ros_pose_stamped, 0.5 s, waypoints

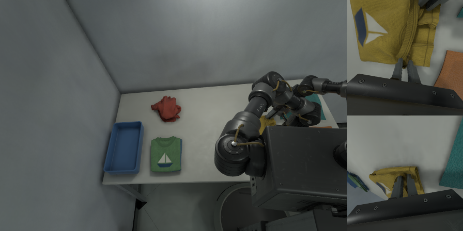R 528 -24 23, -24 52 -82, 10 -83 -55, 11. L 386 -28 37, 12 23 -97, 11 -97 -22, 14. Base. Camera -161 329 1074, 53 19 -83, 13 -98 -14
right_pose: {position: {x: 0.5279, y: -0.0243, z: 0.0233}, orientation: {x: -0.951, y: -0.082, z: 0.102, w: 0.281}}
right_gripper: {position: 0.0113}
left_pose: {position: {x: 0.3858, y: -0.0280, z: 0.0374}, orientation: {x: -0.990, y: -0.050, z: -0.065, w: 0.113}}
left_gripper: {position: 0.0143}
base: {forward: 0.0000, left: 0.0000, turn_left: 0.000}

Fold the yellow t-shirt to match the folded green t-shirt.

right_pose: {position: {x: 0.5287, y: -0.0339, z: 0.0274}, orientation: {x: -0.954, y: -0.082, z: 0.100, w: 0.269}}
right_gripper: {position: 0.0143}
left_pose: {position: {x: 0.3874, y: -0.0369, z: 0.0372}, orientation: {x: -0.990, y: -0.049, z: -0.061, w: 0.119}}
left_gripper: {position: 0.0148}
